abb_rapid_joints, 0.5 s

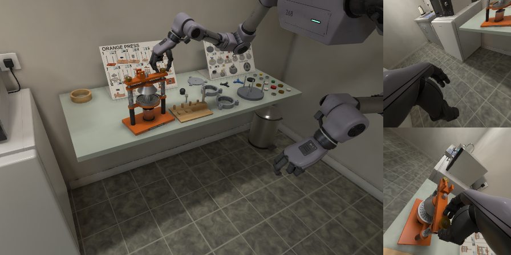R joints -5 33 122 23 -76 17, 449 -385 1045, -1 -2 -100, 100 -1 -1, 33, tips 15 22 124, 23 70 125, 5 71 125, -11 40 65, -27 38 58. L joints -48 12 139 15 -60 5, 200 256 948, -14 -16 -98, -99 10 12, 59, tips 15 -9 124, 24 -84 125, 5 -84 126, -11 -40 66, -27 -37 60. Torso joints 690. Base. Camera 713 649 1479, -31 -75 -58, -94 35 6
T_ROB_R: MoveAbsJ [-5.3,32.7,121.5,23.2,-76.4,17.0], vmax, fine, tool0;
T_ROB_R: g_MoveTo 33.2;
T_ROB_R: Set_thumb [14.7,22.2,124.4];
T_ROB_R: Set_index [22.6,70.1,125.1];
T_ROB_R: Set_middle [5.0,70.6,125.5];
T_ROB_R: Set_ring [-11.3,40.1,64.9];
T_ROB_R: Set_little [-27.1,37.8,57.7];
T_ROB_L: MoveAbsJ [-48.1,12.1,139.0,15.2,-59.8,5.1], vmax, fine, tool0;
T_ROB_L: g_MoveTo 59.4;
T_ROB_L: Set_thumb [15.1,-9.5,124.3];
T_ROB_L: Set_index [23.9,-83.9,125.4];
T_ROB_L: Set_middle [5.0,-83.9,125.7];
T_ROB_L: Set_ring [-11.3,-40.2,65.9];
T_ROB_L: Set_little [-27.0,-37.2,59.7];
Set_torso [689.7];
Set_base [0.0,0.0,0.0];

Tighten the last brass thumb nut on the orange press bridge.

T_ROB_R: MoveAbsJ [5.0,46.8,106.9,75.8,-81.0,-45.9], vmax, fine, tool0;
T_ROB_R: Set_thumb [14.7,22.6,124.3];
T_ROB_R: Set_index [23.0,70.2,125.1];
T_ROB_R: Set_middle [5.0,70.4,125.5];
T_ROB_R: Set_ring [-11.5,39.7,65.8];
T_ROB_R: Set_little [-27.2,37.6,59.0];
T_ROB_L: MoveAbsJ [-48.1,12.0,139.1,15.0,-59.8,5.0], vmax, fine, tool0;
T_ROB_L: Set_thumb [15.0,-9.7,124.3];
T_ROB_L: Set_index [24.1,-84.3,125.4];
T_ROB_L: Set_middle [5.0,-83.8,125.7];
T_ROB_L: Set_ring [-11.6,-40.8,65.2];
T_ROB_L: Set_little [-27.1,-37.2,59.4];
